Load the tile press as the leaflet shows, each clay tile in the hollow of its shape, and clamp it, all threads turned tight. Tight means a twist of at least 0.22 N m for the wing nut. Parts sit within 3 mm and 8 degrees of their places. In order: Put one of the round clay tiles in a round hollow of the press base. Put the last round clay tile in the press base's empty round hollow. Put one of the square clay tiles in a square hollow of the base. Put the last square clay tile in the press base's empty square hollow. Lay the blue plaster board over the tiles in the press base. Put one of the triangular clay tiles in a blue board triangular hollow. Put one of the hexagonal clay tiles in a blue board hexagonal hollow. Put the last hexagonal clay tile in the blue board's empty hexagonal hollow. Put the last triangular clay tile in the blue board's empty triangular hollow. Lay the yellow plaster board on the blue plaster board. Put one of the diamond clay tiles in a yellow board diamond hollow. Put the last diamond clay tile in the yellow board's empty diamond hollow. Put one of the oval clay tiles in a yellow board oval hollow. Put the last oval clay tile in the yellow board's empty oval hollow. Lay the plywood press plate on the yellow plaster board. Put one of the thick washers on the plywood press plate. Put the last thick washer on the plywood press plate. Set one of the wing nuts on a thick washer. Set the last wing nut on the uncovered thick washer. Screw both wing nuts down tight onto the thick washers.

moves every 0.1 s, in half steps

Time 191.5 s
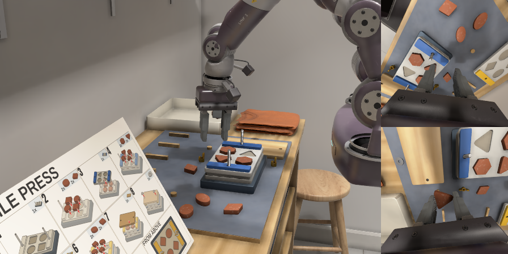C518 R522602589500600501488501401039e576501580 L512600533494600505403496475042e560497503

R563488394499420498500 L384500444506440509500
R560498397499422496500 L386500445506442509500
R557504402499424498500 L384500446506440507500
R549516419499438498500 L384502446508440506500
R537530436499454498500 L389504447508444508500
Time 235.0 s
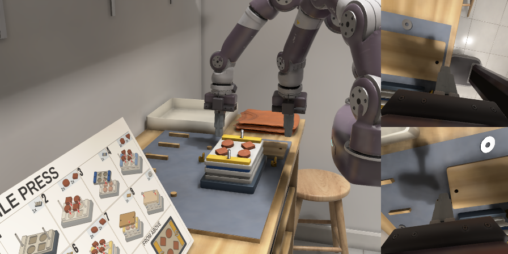C518 R522625607496599490595501470000e568516595 L575619591506598517595499470000e582510535

R501498498 L521540509
L511520503
hold
hold
hold
R501508498498500499500 L501510496502500499500
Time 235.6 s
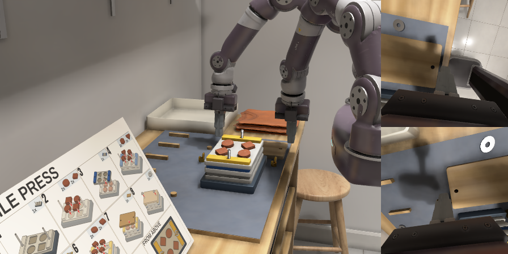C518 R522624607496599490595501470000e568516595 L576623592506598518595500470000e583513537

R501520496497500497500 L501522496502498499500
R501528496 L501530498
R501528498 L499528498
R503522497 L499524498
R507516496 L498518499
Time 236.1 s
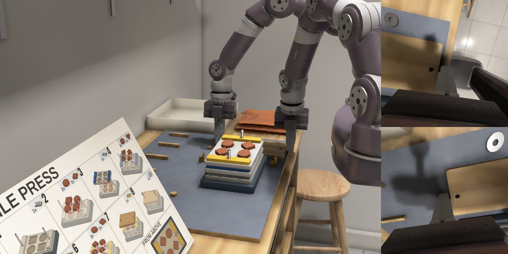C518 R522631607497599488595499470000e565520596 L576630591506598519596500471000e582518540

R511508495 L494510500
R513502495 L490504501
L492498500
R507496496 L494496500
R507484494 L494484500
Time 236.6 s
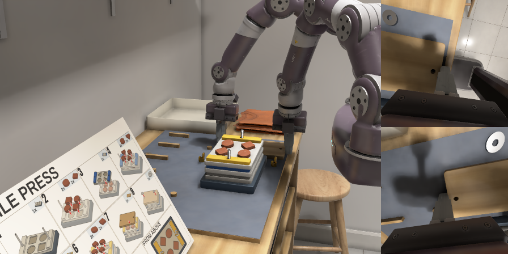C518 R524632606496599489595500470000e566520596 L575631591507598519596499471000e581519541

R507468494499502498500 L494466500502502501500
R506446490499506496500 L491440490502506501500
R507426486497512497500 L487422474501510502500
R504412484498518499500 L479410460501518502500
R504410482499526498500 L472406447502526501500
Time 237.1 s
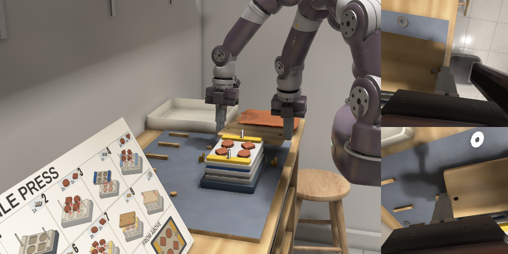C518 R523617605495599489592501462000e572510593 L573616586509598518593498463000e581508532

R508422481497536497500 L463418429502538501500
R511442480497546497500 L455438417501548502500
R515462479497552497500 L448458414501552504500
R519478478497552497500 L443472416503552503500
R522488475497552497500 L440484421502552501500
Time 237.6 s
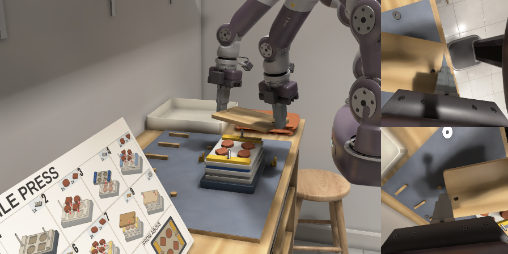C518 R524603602490599493569501428000e580501588 L562602565516598514570499428000e577497514

R524494473495554497500 L439490425501554502500
R527498470495554497500 L436494428501554504500
R530498465495552497500 L435494432501552504500
R533498460497554497500 L432496437501554504500
R532498456498554499500 L431496442503554503500
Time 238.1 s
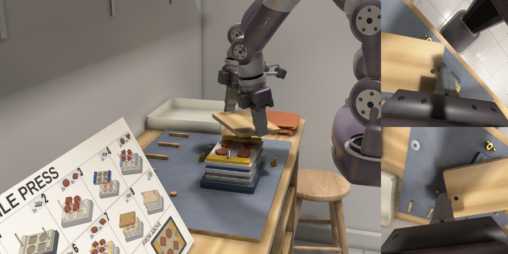C518 R530603595488599497526500403000e585497583 L546602545521598504527499404000e569497508

R532500448498552499500 L430498446503554503500
R530500442495552497500 L429498448501554504500
R527504437495550497500 L431502452501550504500
R522506434496546499500 L436506455503546503500
R516506444496534499500 L452506467503534503500
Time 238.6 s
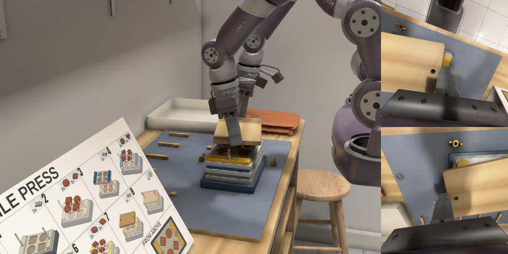C518 R537604582488599503480501402000e590494576 L528603531521598495481499402000e559501505

R509504456496522499500 L470504479503522503500
R504500474498510499500 L488500493503510503500
hold
L502496506
R498498494496500501500
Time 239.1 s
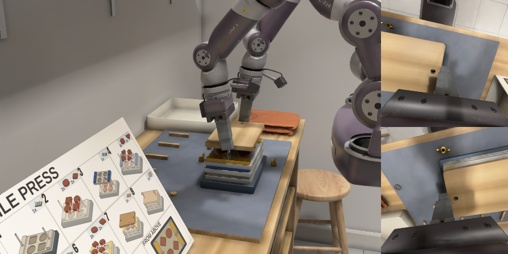C518 R538605577489599504470501405000e590494573 L523604527519598493471499404000e557502504

hold
hold
R500496494
R500498494498502499500 L502500506502502499500
R501502496497502497500 L502504508503504497500
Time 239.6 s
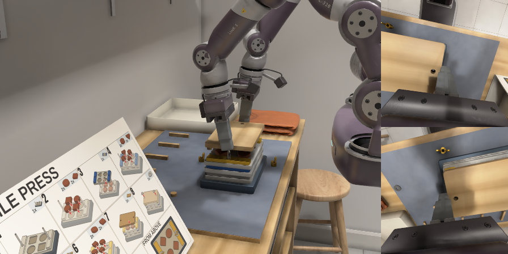C518 R538605577490599504469501405000e589494573 L523604527519598493470499405000e557502505

R501504496497502497500 L502506508503502497500
R498506494 L502506506
R498506494 L503506505
R498506494 L503506505
R498506494 L503506505
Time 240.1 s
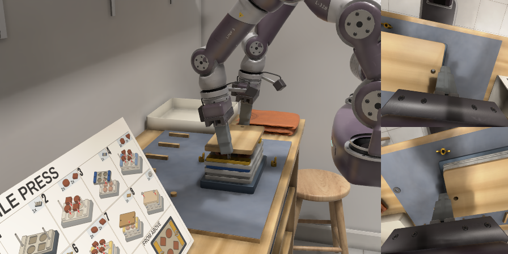C518 R538608577491600504469501405000e587496573 L523607527520598493470500405000e555504505

R498506494 L503506505
hold
hold
hold
R498504494 L503504505
R498510494 L503510505
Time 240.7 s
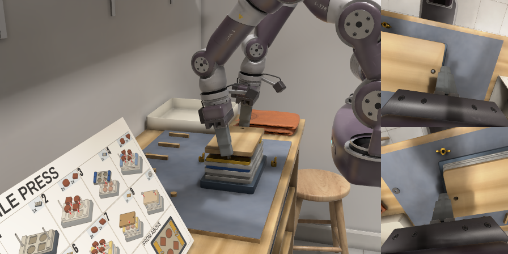C518 R538609577491600504469501405000e586496573 L523608527520598493470500405000e554505506

R498514494 L503514505
R498514494 L503514505
R498510494 L503510505
R499504496 L503504503
R501500504 L501502498
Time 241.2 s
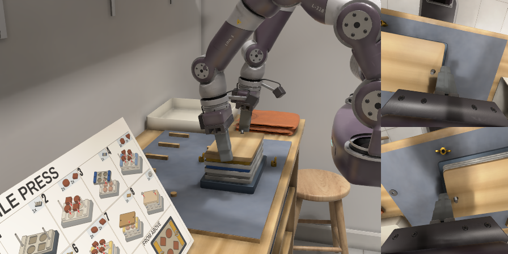C518 R538612577491600504469501405000e584498574 L523611527520598493470500405000e553506506

R504498509 L499498490
R504484509 L499482490
R506470507500496500500 L498466499
R511472526500478500500 L483456523505508505500
R518484553499456498500 L461456549513516511500
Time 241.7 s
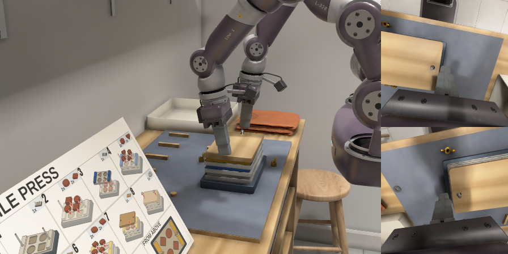C518 R540608581491600502475500403000e588496576 L521606528519598495468502405000e555504505

R524492574499440498500 L441470574521522515500
R529492586499428498540 L425486592526528520540
R532496589502422499540 L417494602527530524540
R532504589502422501540 L415496603527532526533
R530524581501430502511 L417498602526532528500
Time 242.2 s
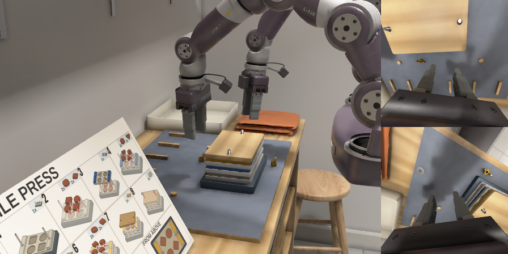C518 R546607602491600495538499408040e591496587 L501601552503599514444513418042e550509511

R526544576501438502500 L415498603527532530500
R523560564502452501500 L417500602525530533500
R520568553502466501500 L418502598523528533500
R515558533502478499500 L429514583518524528500
R509542520502486499500 L440526572514518523500
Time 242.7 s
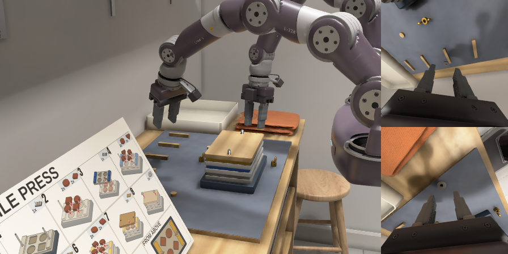C518 R551622618493599490571498430042e586505601 L480603578484592535422509439042e541523520

R504522509 L452542560511514518500
L457556550508510514500
L462562543507508513500
L465564540507506511500
L473554532504504509500
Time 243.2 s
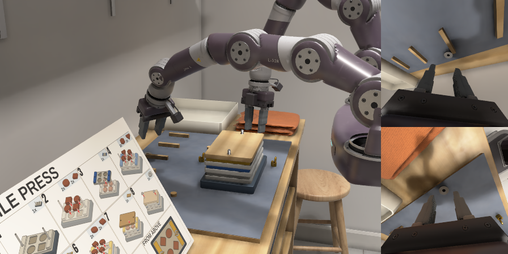C518 R552625619493599491573499432042e585508603 L469617592477588542415504447042e534546527

L483538521504502507500
L492518508
hold
L501498498
hold
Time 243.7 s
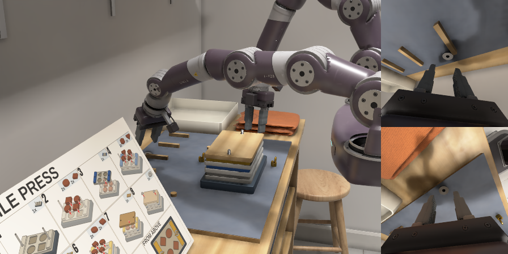C518 R552625619493599491573499432042e585508603 L466622595475586544415502448042e533554529

R502502499 L501500498
R502514499501500502500 L500512494
R502528499 L502528491498498501500
R502534499 L502536493
R502532499 L501532496
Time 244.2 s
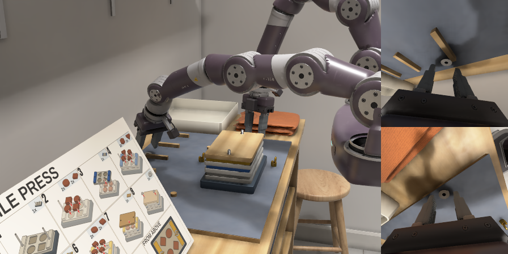C518 R552630620493599491573499432042e582511605 L466627595475587543415501447042e533557529

R501520498 L501520498
R501508498500500500479 L501508498502500501479
L503500497
L503500497500500500500
hold
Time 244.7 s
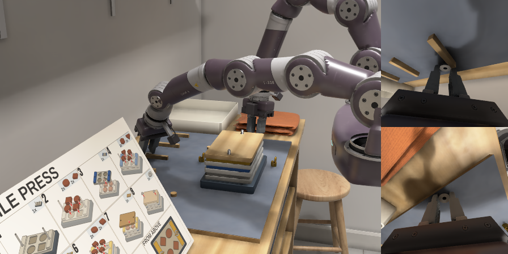C518 R552633620493599491573499432025e581513606 L466630594474586544415501447024e533559529

R499498498 L502498499
R499482498 L501484498
R498460494e510468489 L505464495e500492500
R495426474 L521436478500504500500
R487402452 L542418456500510500500
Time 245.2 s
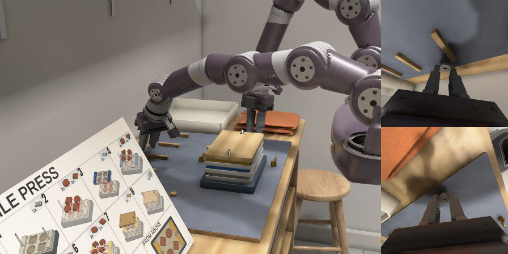C518 R551625618492599491573500432025e584506602 L467624593475586544414501448024e535553527

R484394430500500500500 L557410442498514501500
R478400417 L564410436498516499500
R470426400 L570422430497520497500
R464454387 L577438422497522497500
R465480389 L583460416497524497500
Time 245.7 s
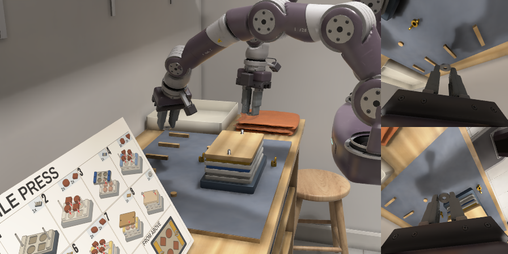C518 R544603595493599492573500432025e592493584 L484603576481587546407500462024e547523514

R469496399 L591474412499526496500
R473504414 L592488410499526498500
R478508425 L591498412499526498500
R482510441 L578502426499522498500
R486510454 L568504435499518498500
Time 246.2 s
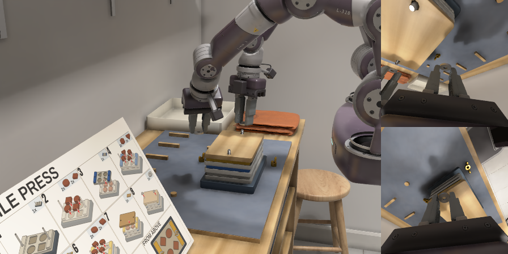C518 R537604574493599492573500432025e587495575 L507600553492586550401500483023e562511499

R493506475 L558506445499514498500
L553506451499512498500
L551506451499512498500
R502498499 L547506452499510498500
L541506460499508498500
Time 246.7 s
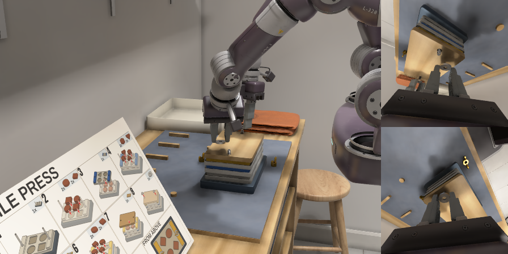C518 R536605571493599491573500432025e586495574 L520602540498586551400501494023e571508491

L533506469
L520504480
L509500494498502501500
hold
hold
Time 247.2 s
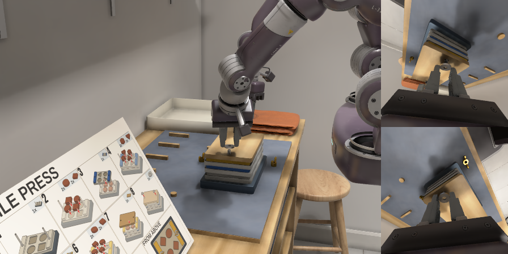C518 R536605571493599492573500432025e586495574 L524603536499586550400501496023e573507490

hold
hold
hold
R502498501
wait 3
R502500499 L502500499506500500500
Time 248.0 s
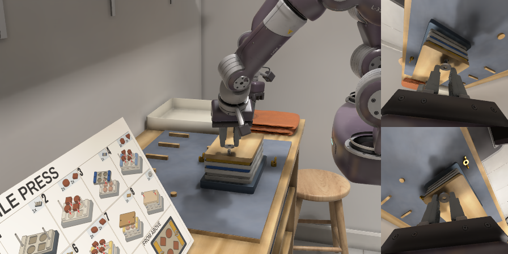C518 R536605571493599492573500432025e586495574 L524603536499587550400501496023e573507490

R502504499499500502500 L502504501513500503500e493500496
R502508499 L501506502514500505500e489498497
R502510499 L500508500
R502510499e498502499 L502508499e490500501
R502508499e502512499 L502508499e488500503
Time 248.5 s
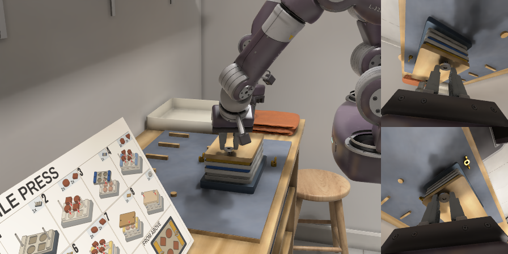C518 R536608571492599491573500432025e584496574 L524605536497582557400499496023e571507489

R502506499e502510501 L504506499e492500502
Re500504500 L502502499e498502501
Le500500500
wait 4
L504500501
hold
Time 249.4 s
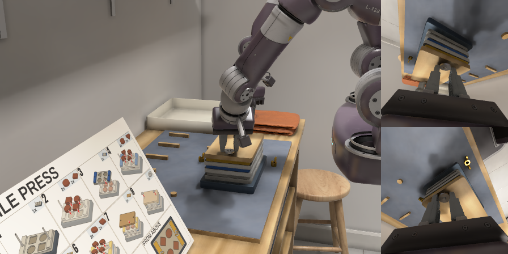C518 R536609571492599491573500432025e585497574 L524606536497583556400499496023e570507490

hold
R502504499 L502504501
R500508500498500501510 L502508501502500499509e490502501
R500506500498500501507e494502502 L504506501e488498503
R502502499 L502502499500500500500
L502500499
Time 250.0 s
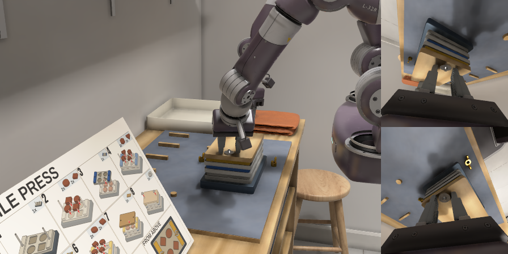C518 R536610571491599490573500432032e583497574 L524607536497582557400499496032e568507490

R504498501 L502498499
R504484501 L502484499
R506470498500506500500 L501470502498498501500
R521472494501532496500 L498470515495490495500
R541484491499562490500 L491482529489478490500
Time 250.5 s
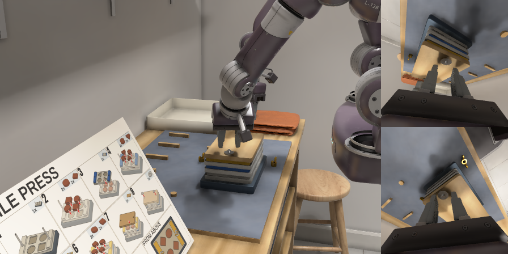C518 R538606570492599491566499425032e587495574 L524603537497583555400501493032e570504490

R549490491499578488500 L480492549483462484500
R552492493499580488518 L472496565478450479525
R549496491501578489500 L470498574475442478500
R547500492502576491500 L470500576474438480500
R547512492502574491500 L470504576475436484500
